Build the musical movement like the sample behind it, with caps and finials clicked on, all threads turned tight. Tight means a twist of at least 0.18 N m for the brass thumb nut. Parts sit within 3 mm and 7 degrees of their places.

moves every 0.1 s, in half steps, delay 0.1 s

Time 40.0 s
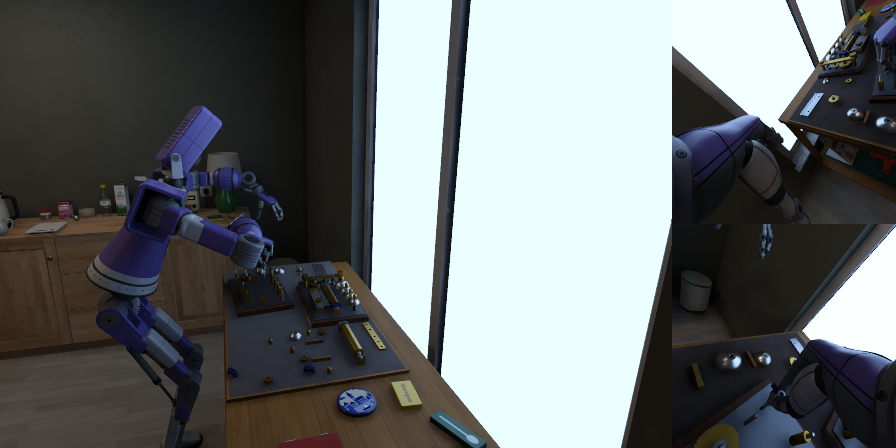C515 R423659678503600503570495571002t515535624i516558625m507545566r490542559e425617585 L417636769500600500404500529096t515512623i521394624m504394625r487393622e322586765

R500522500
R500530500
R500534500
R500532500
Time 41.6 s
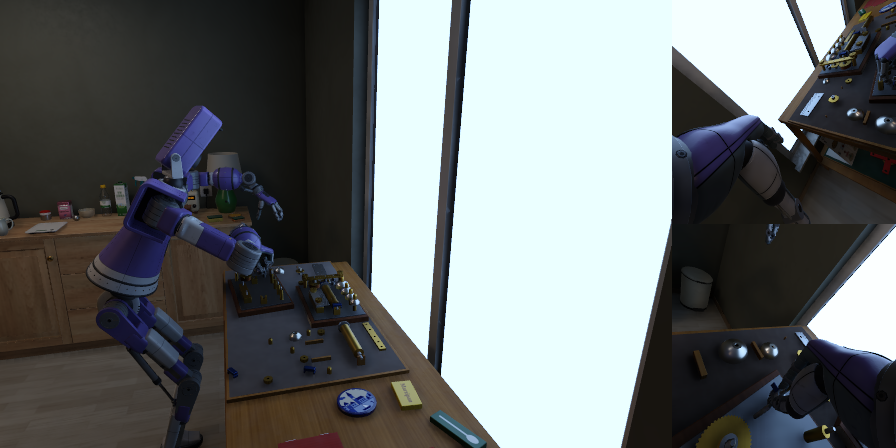C515 R423669678503600503570495571002t516534624i516560626m507544567r490542559e422622585 L417636769500600500404500529096t515512623i521394624m504394625r487393622e322586765

Rt500498500i500502500
Rt500497500i499503500
Rt500497500i499503500
Rm500500502r500499502
Rt500498500r500499504
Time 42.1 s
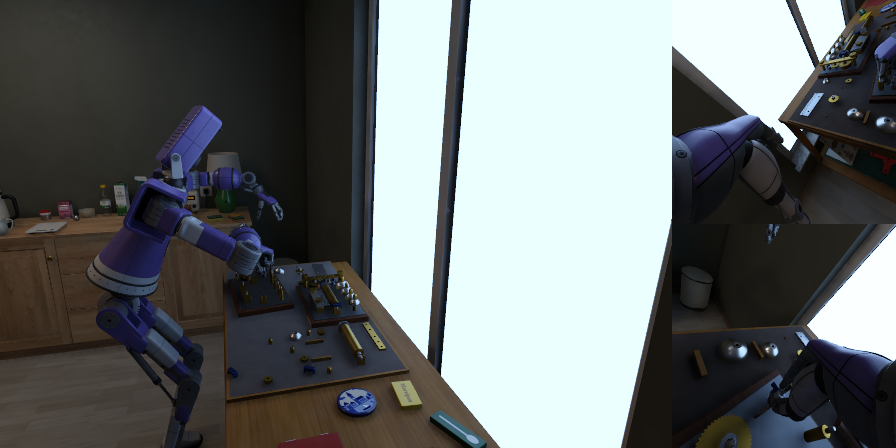C515 R423670678503600503570495571007t516531624i515562626m507544567r490542559e422622584 L417636769500600500404500529096t515512623i521394624m504394625r487393622e322586765

Ri500501500m500500502r500499505
Rm500500502r500499504
Rr500499503
Rm499500502
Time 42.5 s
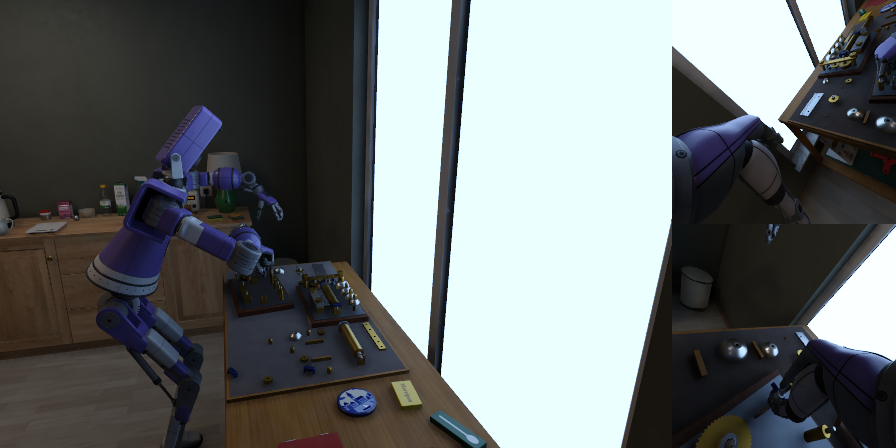C515 R423669678503600503570495571009t515530624i515564626m507544570r490540565e422622584 L417636769500600500404500529096t515512623i521394624m504394625r487393622e322586765

R500498500m499500502
R500496500m500500502r500500501e505492503
R500490500m500500502
R500482500m500500502
R504468502m500500502
